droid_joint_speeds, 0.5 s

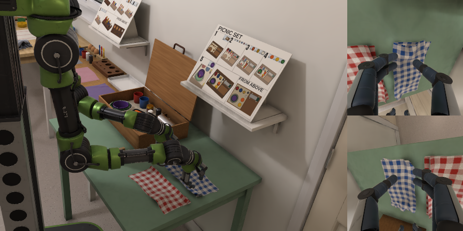R joints 0 -1 92 27 -37 148, 588 -182 86, 31 10 -95, -90 -29 -32, 32, tips 0 -25 145, 12 24 147, -12 24 146. L joints -36 1 91 -52 -59 -114, 526 35 87, 31 10 -95, 91 25 32, 32, tips 0 25 145, 12 -24 147, -12 -24 147. Torso joints 699. Base. Camera 122 -1214 1027, 27 83 -49, 96 -26 9

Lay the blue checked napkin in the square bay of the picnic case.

[0.06, -0.03, 0.07, 0.04, -0.06, -0.05, 0.74, 0.000, 0.000, 0.000, 0.000, 0.000, 0.000, 0.000, 0.000, 0.000, 0.00, 0.00, 0.07, 0.05, -0.06, 0.00, 0.74, 0.000, 0.000, 0.000, 0.000, 0.000, 0.000, 0.000, 0.000, 0.000, -0.001, 0.000, 0.000, 0.000]
